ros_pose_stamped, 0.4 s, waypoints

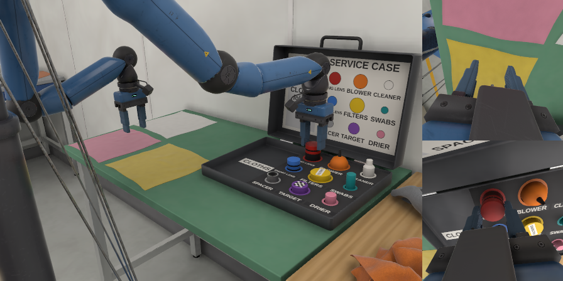R 636 -306 75, 1 0 -100, 0 -100 0, 43. L 334 181 104, 0 0 -100, 100 0 0, 51. Base. Camera -256 -894 498, 61 71 -36, 74 -67 -6
right_pose: {position: {x: 0.6358, y: -0.3065, z: 0.0752}, orientation: {x: 1.000, y: 0.000, z: 0.004, w: 0.001}}
right_gripper: {position: 0.0431}
left_pose: {position: {x: 0.3338, y: 0.1814, z: 0.1039}, orientation: {x: 0.707, y: 0.707, z: -0.001, w: 0.002}}
left_gripper: {position: 0.0510}
base: {forward: 0.0000, left: 0.0000, turn_left: 0.000}

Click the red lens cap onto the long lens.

right_pose: {position: {x: 0.6353, y: -0.3072, z: 0.0674}, orientation: {x: 1.000, y: 0.000, z: -0.001, w: 0.000}}
right_gripper: {position: 0.0334}
left_pose: {position: {x: 0.3361, y: 0.1803, z: 0.1036}, orientation: {x: 0.707, y: 0.707, z: -0.002, w: 0.000}}
base: {forward: 0.0001, left: 0.0000, turn_left: 0.000}
